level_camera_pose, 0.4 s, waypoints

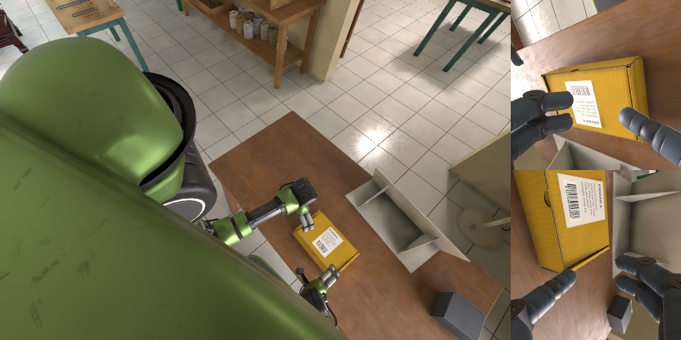R 264 864 45, 66 56 49, 45 -83 33, 40, tips 0 -29 145, 12 28 146, -12 28 147. L 191 849 227, 26 87 -43, -23 49 84, 41, tips 0 30 129, 12 -28 130, -12 -28 130. Base. Camera 1810, 0 88 48, 100 0 0
R566716261566556549545417533040t500500500i500500500m500500500 L548712307526587457477549584041t500500500i500500500m500500500 B500500500

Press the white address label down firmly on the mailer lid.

L575724293i500501500
